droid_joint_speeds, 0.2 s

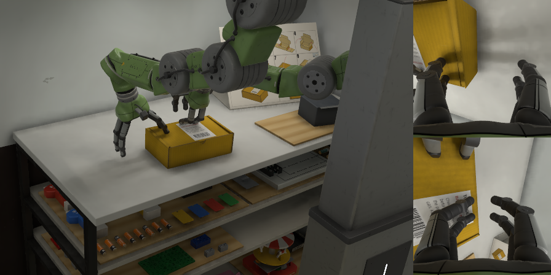R joints -27 3 44 42 3 -71 50, 629 12 95, 55 0 -84, 84 1 55, 29, tips 18 -21 146, 18 23 146, -18 23 146, -18 -22 146. L joints 6 22 33 26 49 -100 -68, 597 175 57, 0 -31 -95, 0 95 -31, 126, tips 18 73 146, 18 -74 147, -18 -74 146, -18 73 147. Torso joints 816. Base. Camera -715 860 826, 73 -51 -45, -54 -84 8

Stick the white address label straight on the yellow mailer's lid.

[-0.05, -0.24, 0.09, 0.14, -0.02, -0.01, 0.06, 0.76, 0.000, 0.000, 0.000, 0.000, 0.000, 0.000, 0.000, 0.000, 0.000, 0.000, 0.000, 0.000, 0.00, 0.02, -0.02, -0.01, 0.00, 0.01, 0.00, 0.08, 0.000, 0.000, 0.000, 0.000, 0.000, 0.000, 0.000, 0.000, 0.000, 0.000, 0.000, 0.000, 0.000, 0.000, 0.000, 0.00]
